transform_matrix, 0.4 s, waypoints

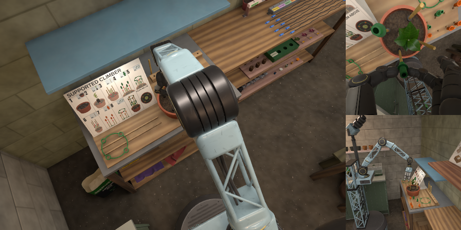R 729 -40 1112, -10 -7 -99, -40 -91 11, 19, tips 0 -23 158, 30 94 176, 0 19 161, -30 99 175. Base. Camera 209 182 2051, 40 -16 -90, -44 -90 -3
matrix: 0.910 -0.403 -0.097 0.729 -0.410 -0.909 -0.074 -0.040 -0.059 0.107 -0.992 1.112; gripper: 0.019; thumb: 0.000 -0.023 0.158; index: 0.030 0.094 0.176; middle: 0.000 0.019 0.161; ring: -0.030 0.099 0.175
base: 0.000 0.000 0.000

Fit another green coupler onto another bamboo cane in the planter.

matrix: 0.910 -0.404 -0.092 0.729 -0.411 -0.909 -0.067 -0.040 -0.057 0.099 -0.993 1.109; gripper: 0.004; thumb: 0.000 -0.010 0.151; index: 0.030 0.095 0.176; middle: 0.000 -0.005 0.145
